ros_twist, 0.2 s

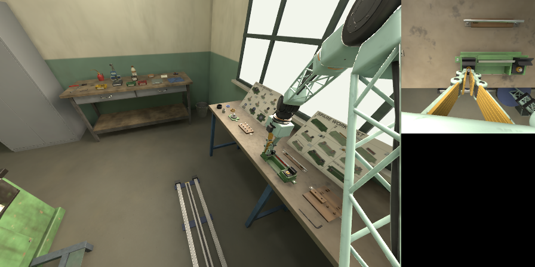R 820 170 78, -1 -1 -100, -77 -64 1, 8. Base. Camera 55 253 728, 68 38 -63, 49 -87 0

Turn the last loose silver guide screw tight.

twist: {linear: {x: 0.019, y: 0.008, z: 0.000}, angular: {x: 0.00, y: 0.00, z: -1.55}}
gripper: {position: 0.000}
cmd_vel: {linear: {x: 0.000, y: 0.000}, angular: {z: 0.00}}
